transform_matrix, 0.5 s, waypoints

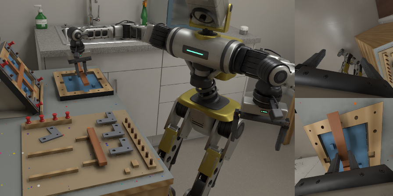R 223 -576 84, -12 3 -99, 89 -44 -12, 25. L 329 369 204, 0 0 -100, 42 -91 0, 110. Base. Camera 1069 597 671, -68 -58 -45, -67 74 6
right matrix: 0.442 0.889 -0.117 0.223 0.897 -0.442 0.033 -0.576 -0.022 -0.120 -0.993 0.084; gripper: 0.025
left matrix: 0.906 0.423 -0.001 0.329 0.423 -0.906 0.000 0.369 -0.001 -0.001 -1.000 0.204; gripper: 0.110
base: 0.000 0.000 0.000

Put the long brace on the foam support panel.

right matrix: 0.442 0.889 -0.123 0.212 0.897 -0.442 0.027 -0.592 -0.030 -0.122 -0.992 0.064; gripper: 0.000
left matrix: 0.906 0.423 -0.001 0.330 0.423 -0.906 0.001 0.369 -0.001 -0.001 -1.000 0.204
